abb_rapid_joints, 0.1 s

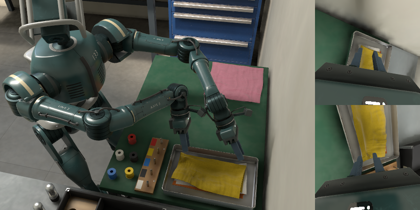R joints 90 -12 -95 63 66 -95 46, 524 85 79, 39 -27 -88, 40 -81 42, 31. L joints 86 30 -90 68 -114 53 -101, 703 170 83, 61 -11 -78, 39 -82 42, 31. Torso joints 332. Base. Camera 990 -550 1076, -49 52 -70, 77 64 -6
T_ROB_R: MoveAbsJ [90.2,-12.4,-95.2,63.0,66.3,-95.2,45.8], vmax, fine, tool0;
T_ROB_R: g_MoveTo 30.5;
T_ROB_L: MoveAbsJ [85.6,29.5,-90.0,68.0,-114.2,53.4,-101.2], vmax, fine, tool0;
T_ROB_L: g_MoveTo 30.7;
Set_torso [331.6];
Set_base [0.0,0.0,0.0];

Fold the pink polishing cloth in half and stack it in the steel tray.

T_ROB_R: MoveAbsJ [90.9,-13.4,-94.4,62.5,67.0,-94.4,49.9], vmax, fine, tool0;
T_ROB_R: g_MoveTo 32.5;
T_ROB_L: MoveAbsJ [86.8,29.1,-90.3,67.0,-112.2,55.0,-106.7], vmax, fine, tool0;
T_ROB_L: g_MoveTo 32.7;
Set_torso [334.4];
Set_base [-0.2,0.1,0.0];
